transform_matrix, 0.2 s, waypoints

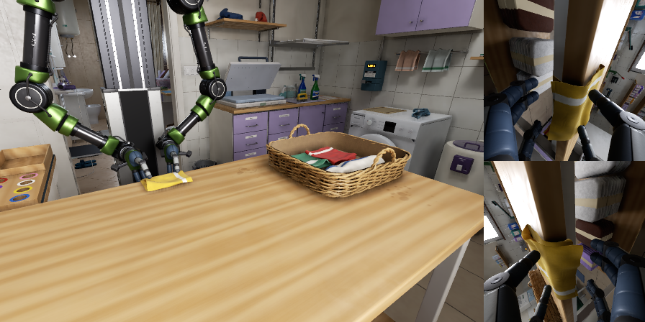R 316 -55 862, 83 19 -52, -53 0 -85, 77, tips 0 -46 146, 12 48 147, -12 48 147. L 316 47 862, 84 -16 -53, 53 0 85, 77, tips 0 46 146, 12 -48 147, -12 -47 147. Base. Camera 1187 -195 1263, -79 49 -36, 53 85 0
right matrix: 0.161 -0.533 0.831 0.316 -0.982 0.000 0.190 -0.055 -0.102 -0.846 -0.524 0.862; gripper: 0.077; thumb: 0.000 -0.046 0.146; index: 0.012 0.048 0.147; middle: -0.012 0.048 0.147
left matrix: 0.135 0.533 0.836 0.316 0.987 -0.002 -0.158 0.047 -0.083 0.846 -0.526 0.862; gripper: 0.077; thumb: 0.000 0.046 0.146; index: 0.012 -0.048 0.147; middle: -0.012 -0.047 0.147
base: 0.000 0.000 0.000

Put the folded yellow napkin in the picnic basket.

right matrix: 0.161 -0.532 0.831 0.328 -0.982 0.000 0.190 -0.058 -0.101 -0.847 -0.522 0.865; gripper: 0.078; thumb: 0.000 -0.048 0.146
left matrix: 0.135 0.531 0.836 0.329 0.987 -0.001 -0.159 0.044 -0.083 0.847 -0.525 0.865; gripper: 0.078; thumb: 0.000 0.048 0.146; index: 0.012 -0.047 0.147
